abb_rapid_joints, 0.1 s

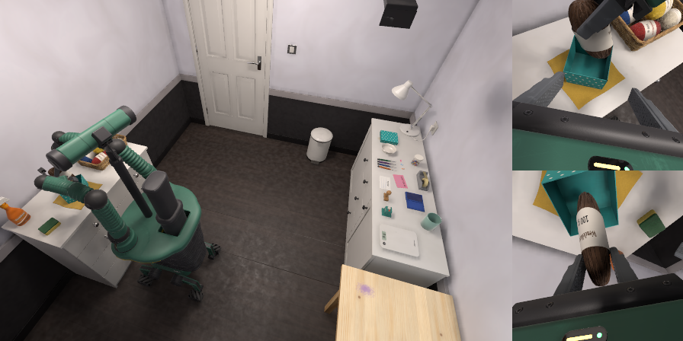R joints -6 21 6 66 15 68 144, 600 -23 284, 36 36 -86, -70 71 0, 42. L joints 13 -10 17 105 34 56 -53, 475 43 291, 45 -46 -77, -71 -70 0, 110. Torso joints 478. Base. Camera -834 633 1447, 17 -64 -75, -97 -26 0
T_ROB_R: MoveAbsJ [-6.1,20.7,6.2,65.9,15.5,67.7,144.2], vmax, fine, tool0;
T_ROB_R: g_MoveTo 41.9;
T_ROB_L: MoveAbsJ [12.5,-9.9,16.5,105.5,33.8,55.9,-53.0], vmax, fine, tool0;
T_ROB_L: g_MoveTo 109.9;
Set_torso [477.6];
Set_base [0.0,0.0,0.0];

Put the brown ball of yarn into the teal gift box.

T_ROB_R: MoveAbsJ [-5.9,20.4,6.2,68.8,15.8,65.3,143.4], vmax, fine, tool0;
T_ROB_R: g_MoveTo 32.7;
Set_base [0.0,-0.1,0.0];
